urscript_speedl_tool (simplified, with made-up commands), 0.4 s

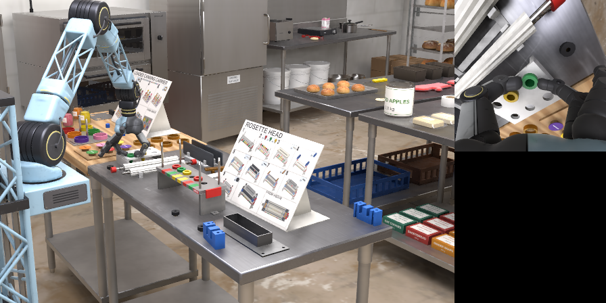R -404 794 2582, 1 100 0, -98 1 21, 26, tips 0 -26 157, 30 120 160, 0 23 158, -30 121 160. Base. Camera 841, 0 29 96, 100 0 0

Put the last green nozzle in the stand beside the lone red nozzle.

speedl(in_tool([-0.001, 0.000, -0.057, 0.00, 0.00, 0.00]), a=5)
rq_move(238)
set_thumb([0.000, 0.012, -0.005])
set_index([0.000, -0.023, 0.016])
set_middle([0.000, -0.013, -0.005])
set_ring([0.000, -0.024, 0.016])
set_base([0.000, 0.000, 0.000])
